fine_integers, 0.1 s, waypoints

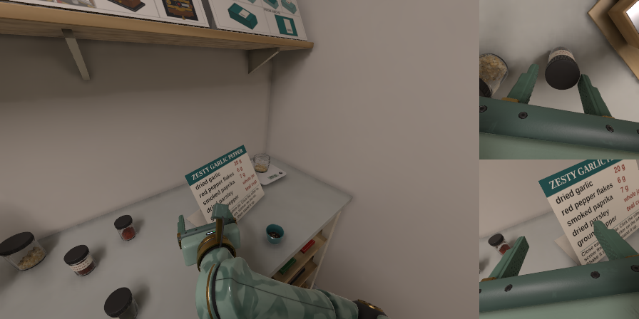R 499 43 173, 94 24 -22, 25 -97 0, 96. L 415 576 78, -1 1 -100, -88 47 2, 59. Base. Camera 170 -10 507, 87 -10 -48, -12 -99 0
49916,4331,17289,-23252,-2961,-18499,9551,41493,57591,7796,16127,-26893,-265,5855,0,0,0

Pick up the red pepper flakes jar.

49854,4248,17232,-23256,-2998,-18505,9551,41464,57560,7772,16228,-26882,-282,638,15,-36,-1
